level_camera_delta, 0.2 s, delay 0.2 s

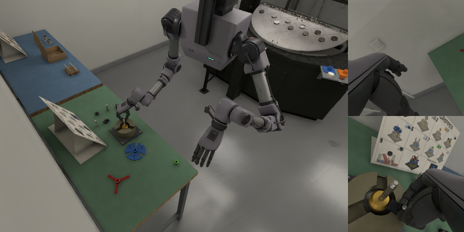R -288 1107 1007, -3 100 -1, -98 -3 -21, 10, tips 15 32 124, 21 58 126, 5 56 124, -12 43 56, -28 40 51. L 168 784 535, 0 100 0, 61 0 79, 96, tips 15 12 123, 26 -105 124, 5 -106 125, -16 -106 122, -40 -102 103. Base. Camera 1193, 4 72 69, 100 -5 0

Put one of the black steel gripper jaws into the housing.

R500502501500500499514t500493500i501508500m500510500r500499502l500500502 L500500500 B500500500
